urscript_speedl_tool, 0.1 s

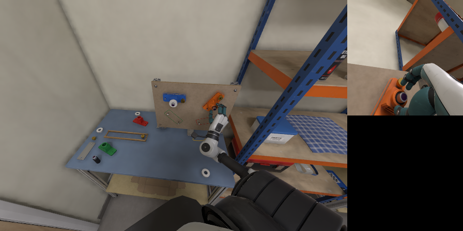R 229 407 503, 9 -2 100, 50 -87 -6, 41, tips 15 19 124, 24 76 125, 6 74 125, -10 40 62, -21 39 56. Base. Head -30 42. Camera 1544, 0 67 74, 100 0 0

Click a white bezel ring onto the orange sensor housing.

speedl(in_tool([0.002, -0.001, -0.016, 0.00, 0.00, 0.00]), a=5)
rq_move(147)
set_thumb([0.000, 0.000, 0.000])
set_index([0.000, 0.000, 0.000])
set_middle([0.000, 0.000, 0.000])
set_ring([0.000, 0.000, 0.000])
set_little([0.000, 0.000, 0.000])
set_base([0.000, 0.000, 0.00])
set_head([0.00, 0.00])
